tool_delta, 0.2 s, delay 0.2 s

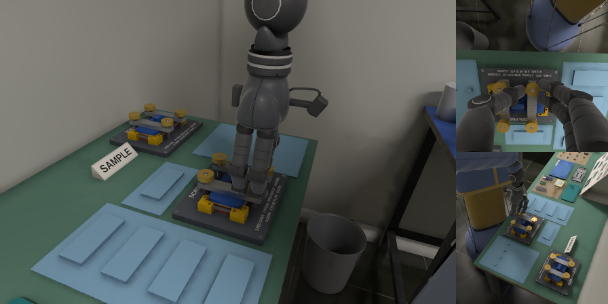R 60 282 404, 0 100 -1, -39 -1 -92, 23, tips 0 -24 176, 15 21 177, -15 22 178. Camera 1157, 2 50 87, 100 -4 0

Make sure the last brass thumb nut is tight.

R496497446500500500552t500475500i500527500m500526500
